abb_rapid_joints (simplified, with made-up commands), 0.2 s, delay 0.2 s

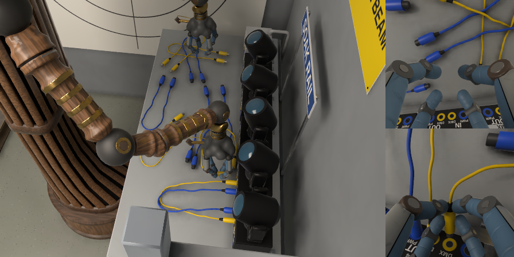R joints 40 48 -100 78 32 -86 6, 671 -244 71, 9 -34 -93, 71 68 -18, 19, tips 0 -17 178, 17 0 178, 1 22 178, -22 -1 178. L joints 88 39 -105 109 37 -91 -29, 545 352 158, 9 -2 -100, -58 82 -7, 43, tips 0 32 179, 31 0 178, 0 -31 178, -31 0 179. Torso joints 655. Base. Camera 632 -955 1391, -5 57 -82, 99 12 2
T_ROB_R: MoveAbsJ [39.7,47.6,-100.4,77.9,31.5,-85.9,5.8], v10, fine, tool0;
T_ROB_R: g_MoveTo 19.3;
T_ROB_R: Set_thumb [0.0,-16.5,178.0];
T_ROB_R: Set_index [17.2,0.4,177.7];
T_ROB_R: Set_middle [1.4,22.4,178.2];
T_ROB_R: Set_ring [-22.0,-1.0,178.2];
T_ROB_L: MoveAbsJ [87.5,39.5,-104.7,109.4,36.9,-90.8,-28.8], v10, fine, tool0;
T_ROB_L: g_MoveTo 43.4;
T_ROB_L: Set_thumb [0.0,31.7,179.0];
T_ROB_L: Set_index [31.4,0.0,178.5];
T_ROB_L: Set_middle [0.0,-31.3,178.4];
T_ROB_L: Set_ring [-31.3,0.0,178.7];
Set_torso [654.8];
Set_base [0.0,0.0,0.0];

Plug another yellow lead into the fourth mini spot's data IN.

T_ROB_R: MoveAbsJ [38.0,47.9,-99.3,75.7,30.4,-84.3,5.9], v50, fine, tool0;
T_ROB_R: g_MoveTo 4.6;
T_ROB_R: Set_thumb [0.0,-8.1,173.5];
T_ROB_R: Set_index [5.2,-4.6,170.7];
T_ROB_R: Set_middle [-2.0,9.4,171.1];
T_ROB_R: Set_ring [-7.8,3.8,171.0];
T_ROB_L: g_MoveTo 43.2;
T_ROB_L: Set_thumb [0.0,31.8,179.0];
T_ROB_L: Set_index [31.7,0.0,178.6];
T_ROB_L: Set_middle [0.0,-31.7,178.6];
T_ROB_L: Set_ring [-32.0,0.0,178.5];
Set_base [0.2,0.0,0.0];
